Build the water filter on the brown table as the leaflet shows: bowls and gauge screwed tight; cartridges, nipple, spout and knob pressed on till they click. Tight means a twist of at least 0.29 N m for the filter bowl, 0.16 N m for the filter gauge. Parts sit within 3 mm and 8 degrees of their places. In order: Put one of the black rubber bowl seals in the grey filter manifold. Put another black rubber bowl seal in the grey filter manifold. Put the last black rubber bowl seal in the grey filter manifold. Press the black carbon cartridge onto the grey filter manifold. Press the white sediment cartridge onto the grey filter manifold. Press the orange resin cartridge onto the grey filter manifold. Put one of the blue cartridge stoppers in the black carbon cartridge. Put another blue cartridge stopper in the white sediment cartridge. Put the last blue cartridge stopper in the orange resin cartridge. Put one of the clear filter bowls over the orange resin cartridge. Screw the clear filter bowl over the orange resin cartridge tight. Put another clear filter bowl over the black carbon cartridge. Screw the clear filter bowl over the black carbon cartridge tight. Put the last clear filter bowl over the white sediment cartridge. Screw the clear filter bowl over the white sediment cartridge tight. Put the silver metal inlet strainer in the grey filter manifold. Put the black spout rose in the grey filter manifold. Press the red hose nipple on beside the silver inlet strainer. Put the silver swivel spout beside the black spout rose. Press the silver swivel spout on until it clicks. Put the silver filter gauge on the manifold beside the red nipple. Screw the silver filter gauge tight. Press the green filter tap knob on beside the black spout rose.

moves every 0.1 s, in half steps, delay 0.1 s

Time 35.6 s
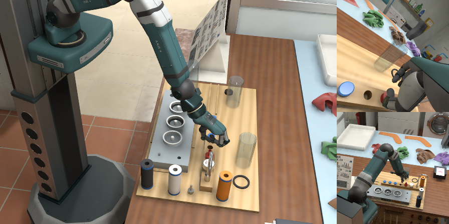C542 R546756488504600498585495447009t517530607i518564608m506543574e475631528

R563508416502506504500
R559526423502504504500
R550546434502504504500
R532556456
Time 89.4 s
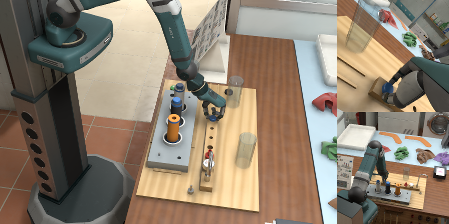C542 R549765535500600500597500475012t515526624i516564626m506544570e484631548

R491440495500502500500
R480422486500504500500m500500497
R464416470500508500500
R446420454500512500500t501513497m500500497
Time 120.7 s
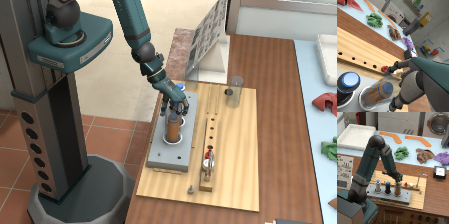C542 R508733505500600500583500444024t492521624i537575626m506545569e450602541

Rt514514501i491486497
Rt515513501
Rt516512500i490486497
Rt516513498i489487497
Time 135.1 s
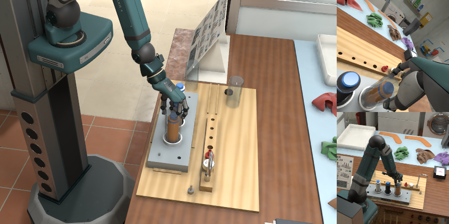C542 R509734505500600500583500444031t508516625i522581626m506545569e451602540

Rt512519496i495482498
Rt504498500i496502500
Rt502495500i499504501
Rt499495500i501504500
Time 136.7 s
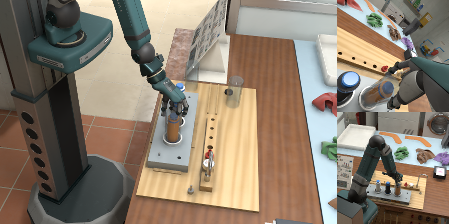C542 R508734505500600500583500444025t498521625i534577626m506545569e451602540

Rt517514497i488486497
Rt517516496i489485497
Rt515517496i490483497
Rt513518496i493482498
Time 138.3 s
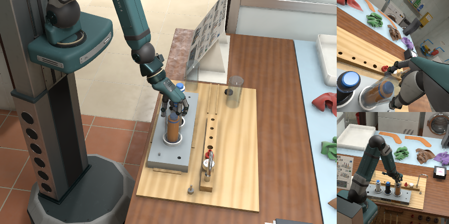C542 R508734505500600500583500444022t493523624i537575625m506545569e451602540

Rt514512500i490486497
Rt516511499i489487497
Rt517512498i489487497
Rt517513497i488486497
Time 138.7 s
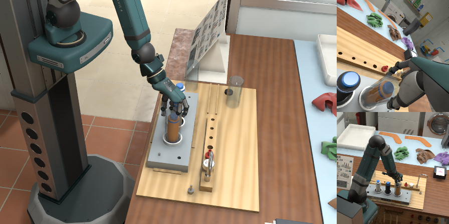C542 R508734505500600500583500444026t499520624i532578625m506545569e451602540

Rt517515497i488485497
Rt516516497i489484498
Rt514518497i492482498
Rt511519496
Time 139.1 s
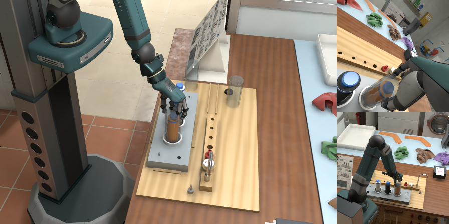C542 R509734505500600500583500444033t512516625i517582625m506545569e451602540

R500500500t503498499i497501500
Rt501495499i499504500
Rt498495500i502504500
Rt489498500i510502500
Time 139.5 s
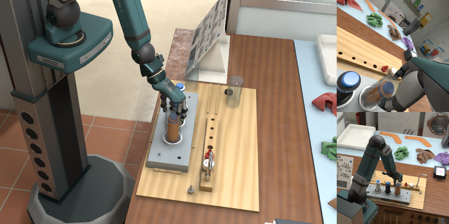C542 R508734505500600500583500444038t517512624i513586625m506545569e451602540

Rt480503500i519497500
Rt477508500i523492500
Rt483510499i516491500
Rt495512500i505488500
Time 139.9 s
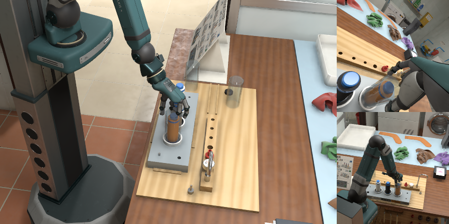C542 R508734505500600500583500444033t495515624i535582626m506545569e451602540

Rt506517501i495484499
Rt511519500i491482497
Rt514514501i491486497
Rt515513500i491486497
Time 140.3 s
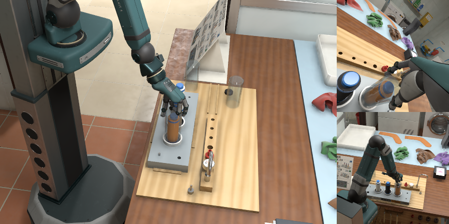C542 R508734505500600500583500444022t493523624i537575626m506545569e451602540

Rt516512500i490486497
Rt516513498i489487497
Rt516514498i488486497
Rt517515497i488485497
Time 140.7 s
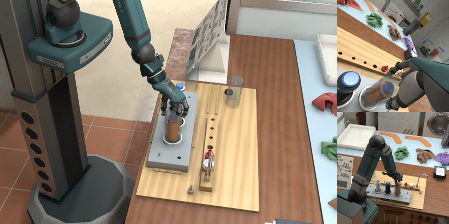C542 R509734505500600500583500444028t501519625i530579626m506545569e451602540

Rt516516496i489484497
Rt515518496i491483497
Rt511519496i494482498
Rt504499499i496501500
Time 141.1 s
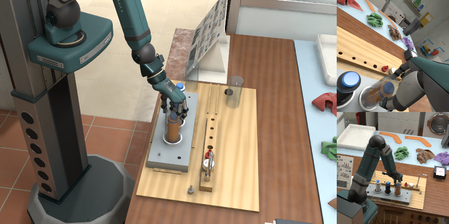C542 R509734505500600500583500444033t516515625i515582625m506545569e451603540

Rt500496499i498504500
Rt499495500i500504500
R498500499t492497500i506502500
Rt483501500i516499500
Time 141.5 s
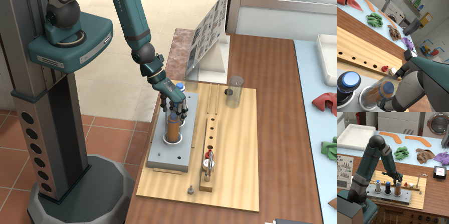C542 R509734505500600500583500444039t518512624i513586625m506545569e451602540

Rt477506500i523494500
Rt479509499i520492500
Rt490511500i510490500
Rt502516500i498486499
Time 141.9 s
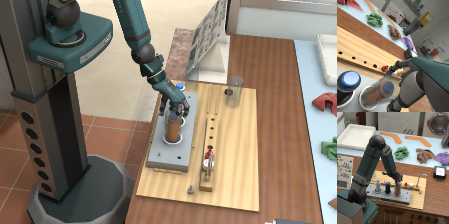C542 R508734505500600500583500444031t492517624i537580625m506545569e451602540

Rt511519501i492482498
Rt514514502i491485498
Rt514512501
Rt515512500i490486497
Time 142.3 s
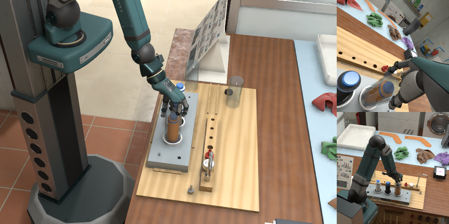C542 R508734505500600500583500444023t494522625i536575626m506545569e451603540

Rt515513499i489486497
Rt516513498i488486497
Rt517514497i488486497
Rt517516496i488485497
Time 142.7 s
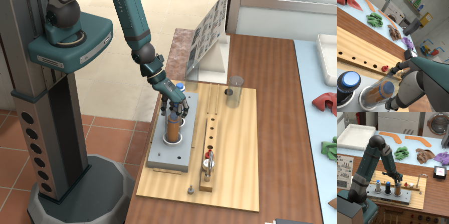C542 R509734505500600500583500444030t504517625i526580626m506545569e451603540

Rt516517496i490483497
Rt513518496i493482498
Rt505500499i495500500
Rt502497499i498503500
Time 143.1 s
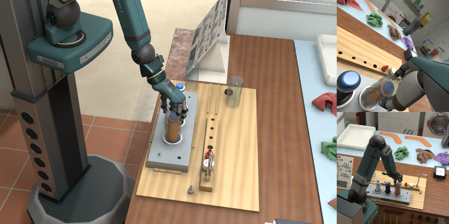C542 R508735505500600500583500444033t517516625i514583625m506545569e451603540

Rt501495500i499504500
Rt497496500i503503500
R500500500t488499500i512500500
Rt478504500i520496500
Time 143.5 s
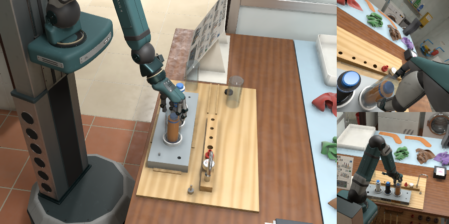C542 R508734505500600500583500444040t516511624i515587625m506545569e451602540

Rt477508499i522492500
Rt485510499i514491500
Rt497514500i503488499
Rt507518501i494483498
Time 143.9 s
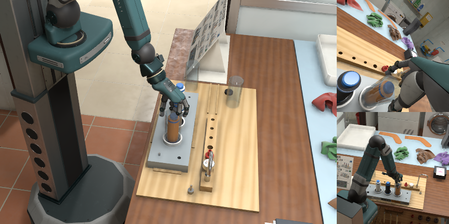C542 R508734505500600500583500444028t492519623i538578626m506545569e451603540

Rt511518500i491482497
Rt514513501i491486498
Rt515512501
Rt516512500i490487498
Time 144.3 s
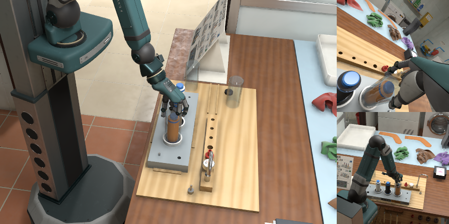C542 R508734505500600500583500444023t495522624i536575625m506545569e451603540

Rt516512498i489487497
Rt517513497i487487497
Rt517515497i487486497
Rt516516496i489484497
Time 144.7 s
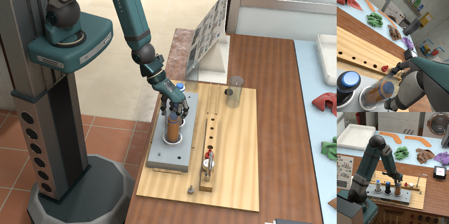C542 R509735505500600500583500444030t505517625i525580626m506545569e451603540

Rt514518496i492483497
Rt511519496i496482498
Rt504498500i497502501
Rt501495500i498504501
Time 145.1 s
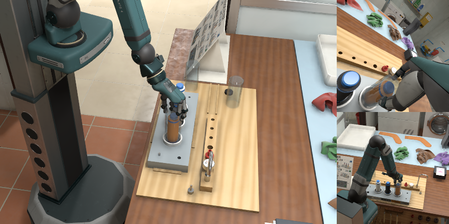C542 R508735505500600500583500444033t517516624i513582625m506545569e451603540

Rt499495500i500504500
Rt492497500i508502500
Rt482502500i518498500
Rt476507500i523493500
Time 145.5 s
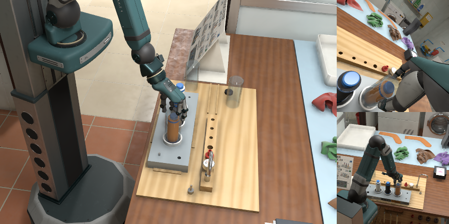C542 R508734505500600500583500444040t513511625i517587626m506545569e451603540

Rt481510499i518491500
Rt492512499i507489499
Rt505516501i497485499
Rt511518500i492482497
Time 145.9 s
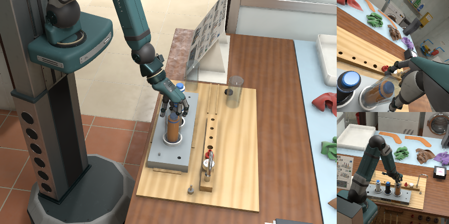C542 R508734505500600500583500444024t492521624i537576626m506545569e451603540

Rt514514502i491486498
Rt514513501
Rt515512500i490487497
Rt516513499i489487497
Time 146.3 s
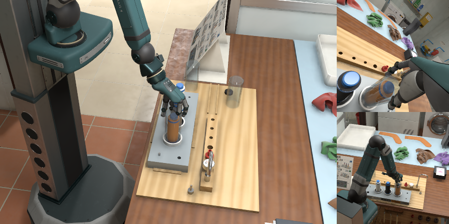C542 R508734505500600500583500444024t495521625i535576626m506545569e451602540

Rt518513498i488487497
Rt519513497i488486497
Rt520515497i488486497
Rt521516497i489485497
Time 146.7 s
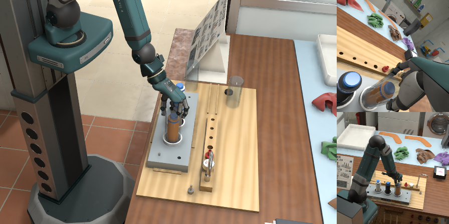C542 R509735506500600500583500444029t499518623i526579626m506545569e451603540

Rt520518497i491484498
Rt512516498i494485499
Rt511507500i495493500
Rt511497501i494504500
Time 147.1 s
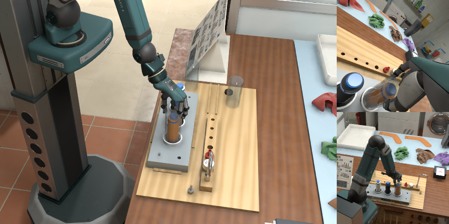C542 R509735507500600500584500445032t506516624i518581626m506545569e451603541

Rt511495500i494506499
Ri496505499
Rt500497500i500503500
Rt498498500i502501500
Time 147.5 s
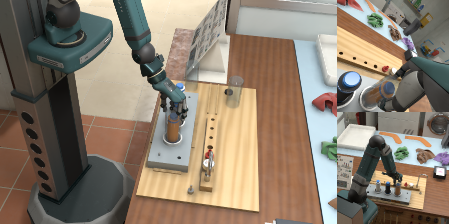C542 R509734505500600500583500444039t517512624i513587625m506545569e451603540

hold
Rt501500500i500499500m500500501
Rt500498500i501498500m500499504
Rm500499505
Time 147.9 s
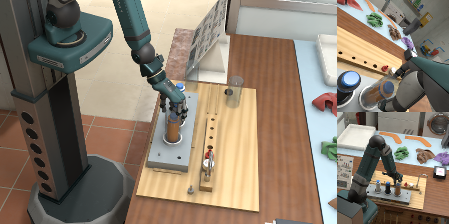C542 R508734505500600500583500444040t516510624i514587626m506545570e451603540

R500498500t499493501i501504500
R502474501t499489500i500510500
R506450506500498500500
R530454532500490500500
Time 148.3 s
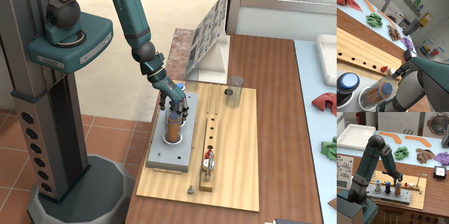C542 R509731505500600500583500444051t515502625i515593626m506544574e450602541

R560476560500480500500
R581498575500474500500
R585508580500474500500
R582510581500476500500
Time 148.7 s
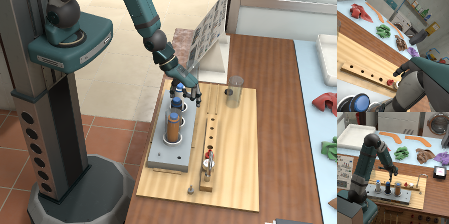C542 R521727517499600499590500456056t515499624i515595626m506544574e450600547

R583512584501476498500
R585514585501478498500
R585514585501478498500
R583514584500478500500
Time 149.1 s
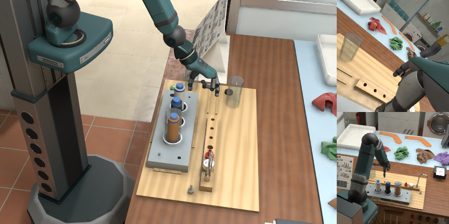C542 R538729533500600500596500472056t515499624i515595626m506544574e459604552

R581514583500480500500
R583514584501482498500
R583514584501482498500
R581514583501484498500
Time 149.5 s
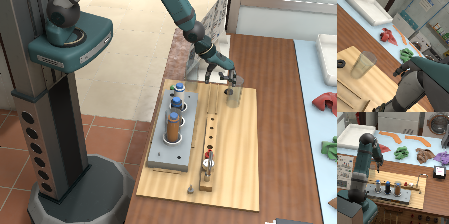C542 R555732549499600500599501486056t515499624i515595626m506544574e469611557

R578514581501484498500
R568512570501488498500
R552508554501490498500
R530504532
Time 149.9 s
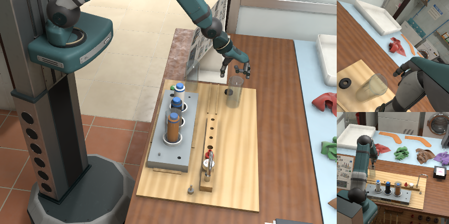C542 R570735564499600500600501496056t515499624i515595626m506544574e478619564

hold
R501500503
hold
R500502500t500506500i500496500
R497512501
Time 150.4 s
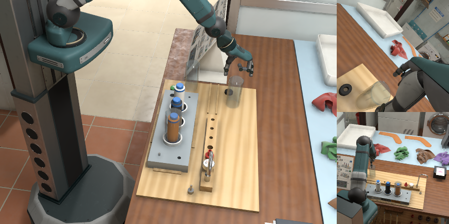C542 R573735567500600500600500498056t515499624i515595626m506544574e480622565

R494524503t500506500
R495532504t500506500i500497500
R496534502t500506501i500496500
R497532501t500505500
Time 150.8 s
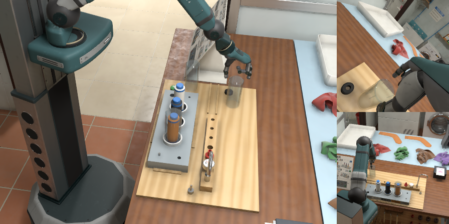C542 R572739567500600500600500498047t515505624i515591626m506544574e481624565

R500528500t500504500i500496500
R500518500i500496500
Rt500503500
Rt500503500i500496500
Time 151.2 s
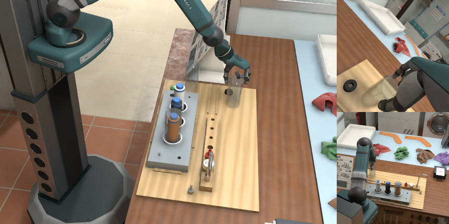C542 R572745567500600500600500498039t515511624i515586626m506544574e484627565

Rt500503500i500496500
Rt500503500i500496500
Rt501500500i500499500
Rt501507500i501493500m500500498
Rt501513499i501487499m500500497
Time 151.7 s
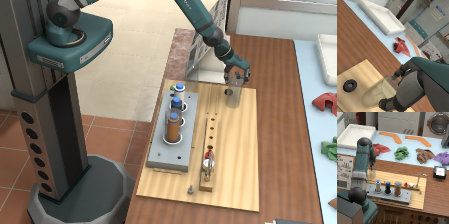C542 R572745567500600500600500498035t515513624i515582626m506544574e484627565

Rt501516498i502485498m500500497
Rt501517498i502484498m500500497
R500496500m500500497
R498478499i501484498m500500497
